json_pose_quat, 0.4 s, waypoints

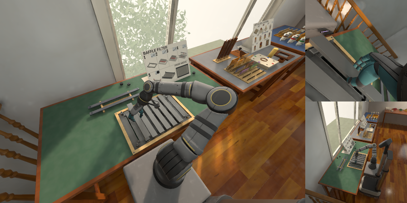R 366 15 75, 0 0 -100, 0 100 0, 30, tips 13 17 104, 18 59 105, 3 60 105. Base. Camera 6 119 652, 56 -33 -76, -51 -86 0
{"arm": {"position": [0.366, 0.015, 0.075], "rotation": [0.001, 0.000, -1.000, 0.001], "gripper": 0.030, "thumb": [0.013, 0.017, 0.104], "index": [0.018, 0.059, 0.105], "middle": [0.003, 0.060, 0.105]}, "base": [0.000, 0.000, 0.000]}

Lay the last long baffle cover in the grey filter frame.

{"arm": {"position": [0.364, 0.016, 0.052], "rotation": [0.000, 0.000, -1.000, 0.000], "gripper": 0.015, "thumb": [0.015, 0.027, 0.102], "index": [0.018, 0.053, 0.104], "middle": [0.004, 0.056, 0.104]}}
